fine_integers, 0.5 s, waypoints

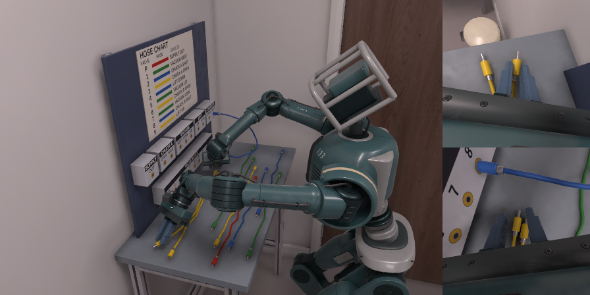R 571 -183 866, 29 -62 -73, -91 -42 0, 31. L 579 303 856, 29 62 -73, 90 -43 -1, 13. Base. Camera 69 1068 1618, 32 -84 -44, -94 -33 -5
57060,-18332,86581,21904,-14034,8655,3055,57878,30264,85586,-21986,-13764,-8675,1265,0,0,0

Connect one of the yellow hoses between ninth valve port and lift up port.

57595,-17773,84475,21285,-14825,8440,2155,57889,30260,85585,-21976,-13772,-8676,0,25,4,5
